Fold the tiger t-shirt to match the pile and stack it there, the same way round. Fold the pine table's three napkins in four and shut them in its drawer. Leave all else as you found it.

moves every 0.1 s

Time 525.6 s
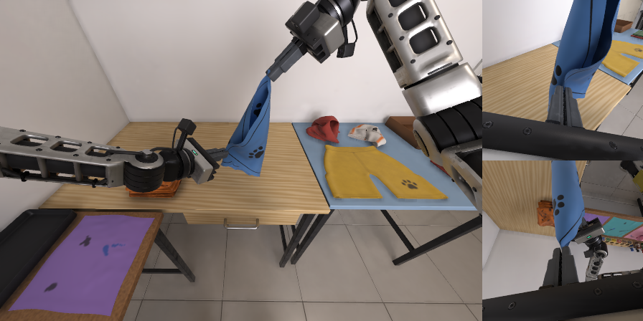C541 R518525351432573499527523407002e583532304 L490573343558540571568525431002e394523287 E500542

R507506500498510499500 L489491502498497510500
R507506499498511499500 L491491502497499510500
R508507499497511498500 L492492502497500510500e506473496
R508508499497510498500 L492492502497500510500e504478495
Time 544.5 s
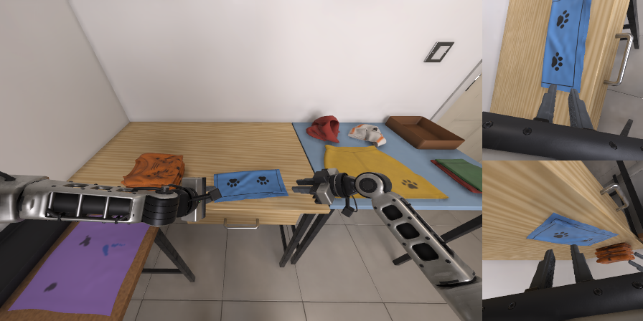C541 R549611343441564550439507421026e602590248 L478609335532567567499571429020e394547286 E500542

L509506486498499502500e510502509
L518511475495497504503e521509516
L521513473494496505500e527514518
L519515474494496505504
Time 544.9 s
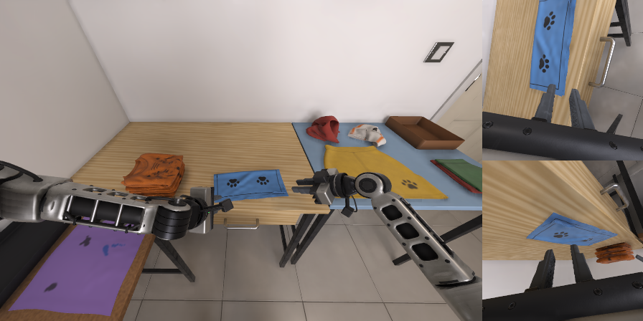C541 R549611343441564550439507421026e601590248 L484613326526572564499567425023e402551291 E500542

L517516478495497505500
L517516481495497505500
L515516484494496505500
L513515487494496505503
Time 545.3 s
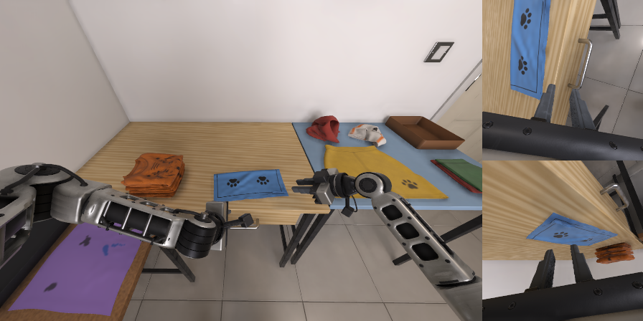C541 R549611343441564550439507421026e601590248 L492620317517579559498560420024e414558296 E500542

L512516489494497505500
L511517491495497505500
L509518493495496505500
L506517495494496505503
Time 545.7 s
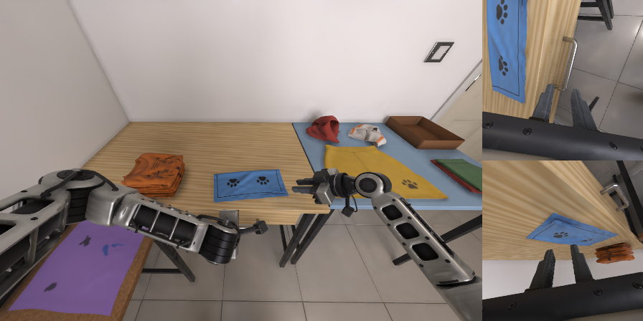C541 R549611343441564550439507421026e601590248 L496627313508584553498553415027e424563298 E500542

L505517496494497504500
L503518498495497504500e514505501
L502519503
L501520510
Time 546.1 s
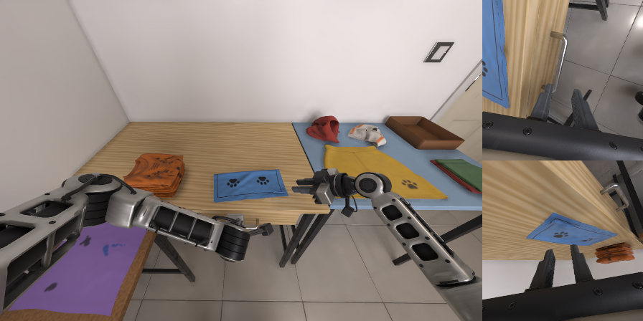C541 R549611343441564550440507421026e601590248 L498636313500588547499547412030e429566298 E500542

R500500500 L500522515
L500521519500500500500
L500520519
L500517517
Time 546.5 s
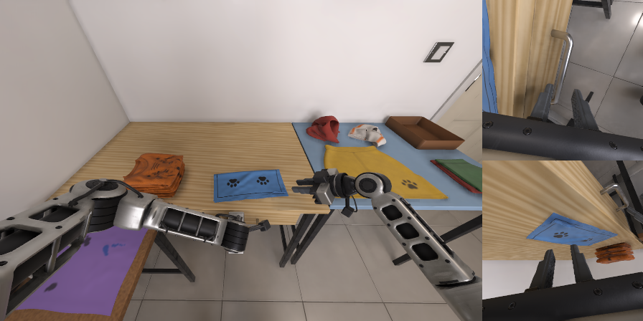C541 R549611343441564550439507421026e601590248 L498645321500588547499547412030e431569297 E500542

L500514513
L500513509
L500512506
L500511505
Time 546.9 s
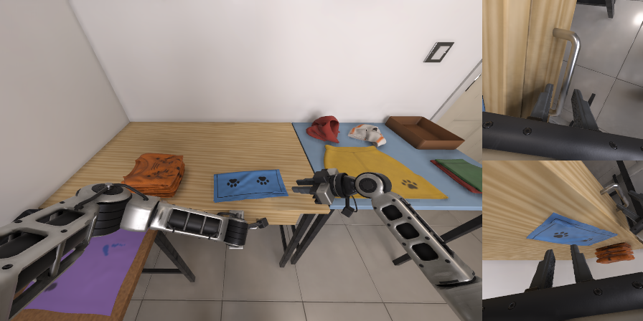C541 R549611343441564550439507421026e601590248 L498651325500588547499547412030e433571296 E500542

L500509505
L500508504
L500506503
L500504502
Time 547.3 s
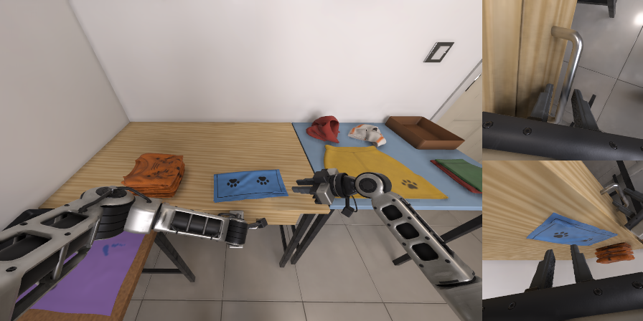C541 R549611343441564550439507421026e601590248 L498655327500588547499547412030e434572296 E500542

L500502501
hold
hold
L500500500500500500486
